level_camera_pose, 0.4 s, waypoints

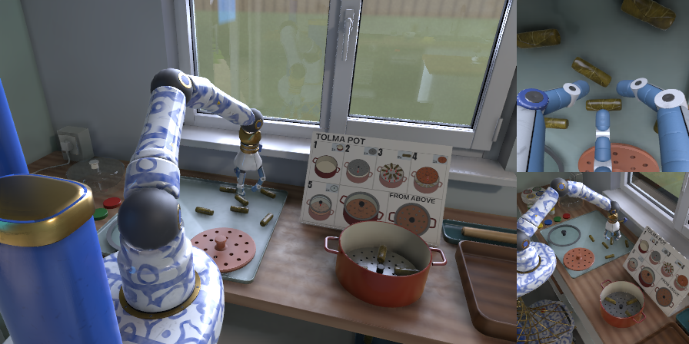R -38 629 1116, -8 99 9, 61 12 -78, 36, tips 0 -26 146, 23 13 146, -23 13 147. Base. Camera 702, 0 45 89, 100 -1 0
R491657529492599509561512422036t500500500i500500500m500500500 B500500500

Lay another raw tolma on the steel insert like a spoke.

R484664536492599509561512421036
